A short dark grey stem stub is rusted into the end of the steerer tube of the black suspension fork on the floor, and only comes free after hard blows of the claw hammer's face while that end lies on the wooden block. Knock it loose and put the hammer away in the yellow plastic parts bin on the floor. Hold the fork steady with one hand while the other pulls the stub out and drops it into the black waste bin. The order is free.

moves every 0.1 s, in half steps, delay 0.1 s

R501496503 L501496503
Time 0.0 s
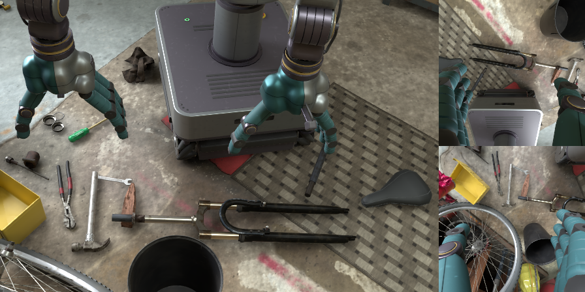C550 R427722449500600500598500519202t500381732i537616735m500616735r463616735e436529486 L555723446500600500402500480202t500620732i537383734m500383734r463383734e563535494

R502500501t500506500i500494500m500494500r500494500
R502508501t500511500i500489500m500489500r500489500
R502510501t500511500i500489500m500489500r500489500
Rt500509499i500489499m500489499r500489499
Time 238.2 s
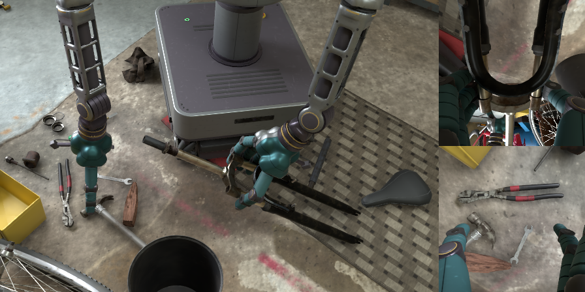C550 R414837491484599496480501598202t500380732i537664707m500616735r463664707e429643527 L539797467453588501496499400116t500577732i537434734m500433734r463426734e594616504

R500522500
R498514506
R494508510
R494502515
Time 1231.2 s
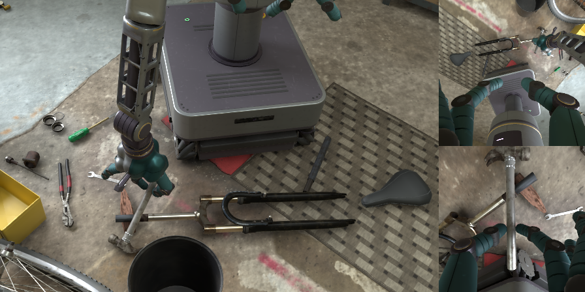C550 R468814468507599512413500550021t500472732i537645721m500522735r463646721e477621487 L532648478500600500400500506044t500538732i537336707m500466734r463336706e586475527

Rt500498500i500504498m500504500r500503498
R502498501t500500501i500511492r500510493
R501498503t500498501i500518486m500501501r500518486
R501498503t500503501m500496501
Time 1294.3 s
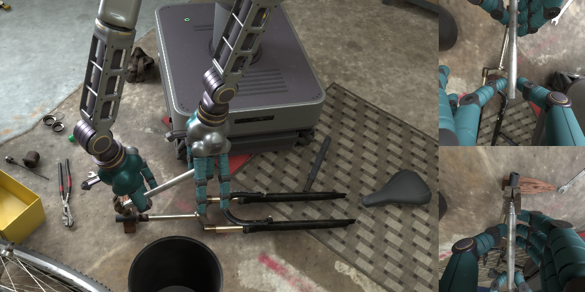C550 R465812459531594513463500593015t500476731i537521734m500519734r463518735e465632496 L504797475485599494464500593013t500522731i537354720m500481734r463354720e549607505

Li500511506r500511506
Lt500487495i500507504m500521492r500507504
Lt500495498i500498499m500507497r500498499
Lt500501500i500493496m500499500r500492496
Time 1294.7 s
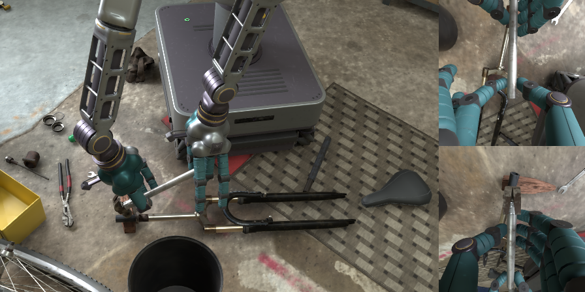C550 R465812459531594513463500593015t500476731i537521734m500519734r463518735e465632496 L504797475485599494464500593013t500522731i537365727m500481734r463365727e549607505

Lt500501500i500493496m500499500r500493496
Lt500502500m500499500
Lt500502500m500499500
Lt500505500i500495497m500495500r500496497
Lt500506500i500487491m500494500r500488491
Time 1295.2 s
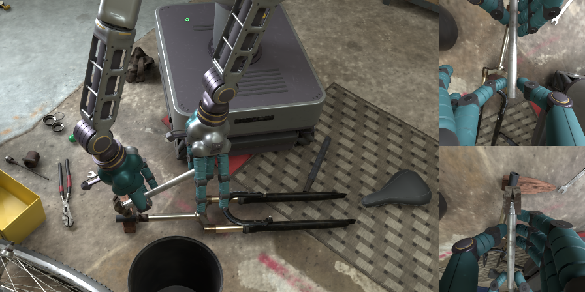C550 R465812459531594513463500593015t500476731i537521734m500519734r463518735e465632496 L504797475485599494464500593018t500525732i537358723m500478734r463357723e549607505

Lt500504500i500484488m500495500r500484488
Li500485489r500485489
Li500490492r500490493
L499494502i500494495r500494495
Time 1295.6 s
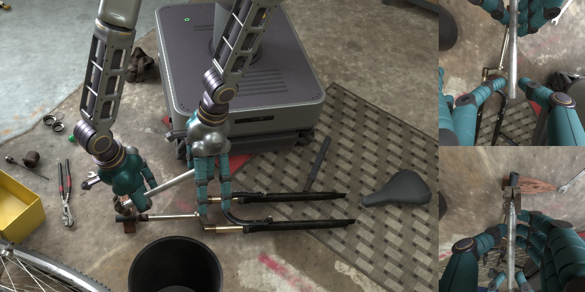C550 R465812459531594513463500593015t500476731i537521734m500519734r463518735e465632496 L504797475485599494464500593029t500530732i537342712m500473734r463343712e549607505

L499492502t500498500i500497497m500503500r500497497
L499492502t500496500m500505500
hold
Lt500496500m500505500
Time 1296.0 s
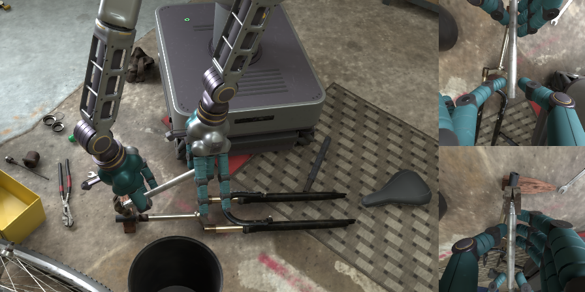C550 R465812459531594513463500593015t500476731i537521734m500520734r463518735e465632496 L503796475485599494464500593025t500529732i537336707m500475735r463341711e549606505

Lt500496500m500505500
Lt500496500m500505500
Lt500498499i500501501m500505498r500495495
Lt500491496i500507506m500515493r500498499
Lt500485493i500510508m500525488r500503503
Lt500482493i500510508m500527488r500508506
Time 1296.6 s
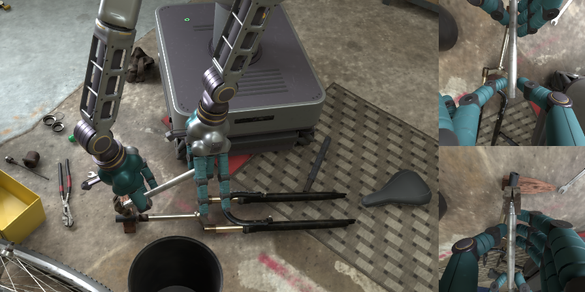C550 R465812459531594513463500593015t500476731i537521734m500520734r463518735e465632496 L503796475485599494464500593017t500525731i537337708m500480734r463342712e549606505

Li500510508m500527488r500510508
Li500510507r500510508
Li500511507r500511507
Li500511507r500507505
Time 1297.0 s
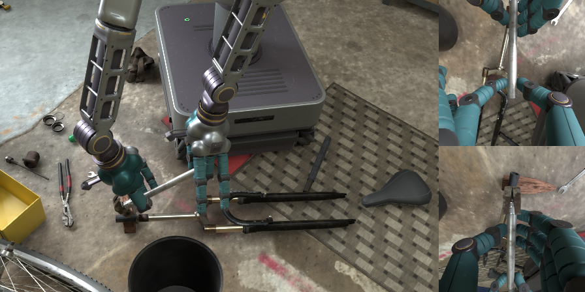C550 R465812459531594513463500593015t500476731i537521734m500520734r463518735e465632496 L503796475485599494464500593014t500523731i537350718m500481734r463350719e549606505

Li500511507
L500494500i500511506r500497498
R500490500 L502494501499500502500i500511506
R498486499496502505500 L502494501498500506500i500511505
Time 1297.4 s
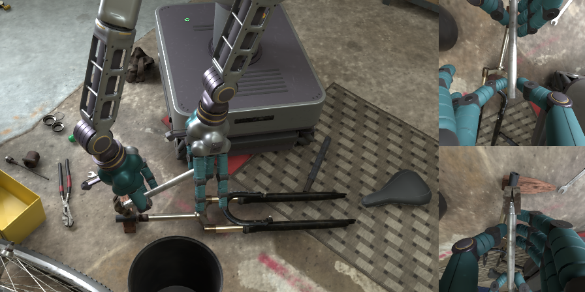C550 R465812459531594513463500593015t500476731i537521734m500519734r463518735e465632496 L503796475485599494464500593014t500523731i537364726m500481734r463359725e549606505

R496476498493502512500 L503498503494500510500i500509504
R496460498488500519500 L505500504489502517500
R497448497486500524500t500517493i500488496m500489496 L506500507486502524500e489504506
R498436499486500529500 L508500506483502530500e497514507
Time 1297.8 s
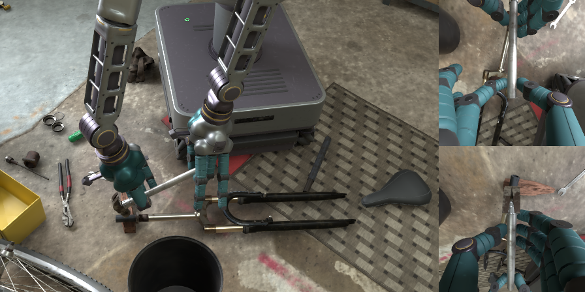C550 R464809458525597507464502593015t500476731i537521734m500520734r463518735e466622489 L503797475479597491464501593014t500523731i537375731m500481734r463361726e547605505

R502432501485502531500 L508502506483500532500e511530509
R505434504486500529500 L508502507483500530500e534540505
R508444507489500526500 L506502507484498528500e579548498
R510454506492500520500e476470496 L507502505486498524500e611552493
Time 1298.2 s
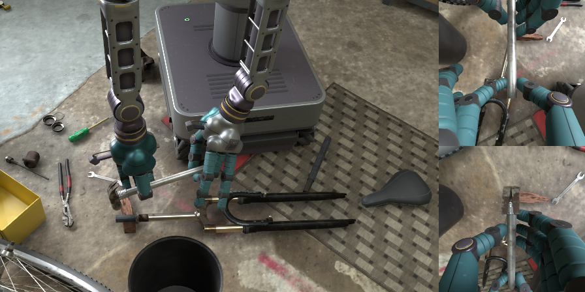C550 R463798458503600495463506593015t500476731i537520734m500519734r463518735e462601480 L504797476459589480465504593014t500523731i537376732m500481734r463361726e549609506

R511462505491500516500e480484501 L505502504490500520500e623552496
R505474504e491494501 L501498503493500512500e589536500
hold
hold
